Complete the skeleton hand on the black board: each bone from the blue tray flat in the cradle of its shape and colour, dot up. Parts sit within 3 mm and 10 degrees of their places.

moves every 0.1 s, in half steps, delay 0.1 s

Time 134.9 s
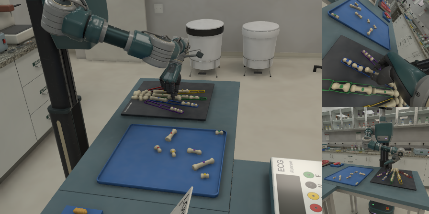C527 R502658578500600500453500412001t516535624i516556626m507545563r490543556l478541551e489590529

R498500501
hold
R497504499
R497510497
R497516497
R497518499e491520504
R498514501e488522503
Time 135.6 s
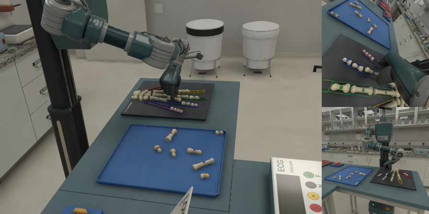C527 R502660578500600500453500412001t516535624i516556626m507545563r490543556l478541551e489591529

R498510501e490520502
R498504501500500500500
hold
hold
Rt501505499i501495499
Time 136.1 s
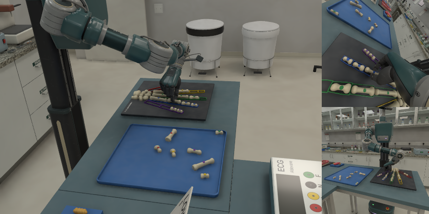C527 R502662578500600500453500412001t516535624i516556626m507545563r490543556l478541551e487595529

Rt500499500i500499500
Ri500501500
Rt500498500i500501500
Rt500498500i500502500
R498500501t500497500i499503500
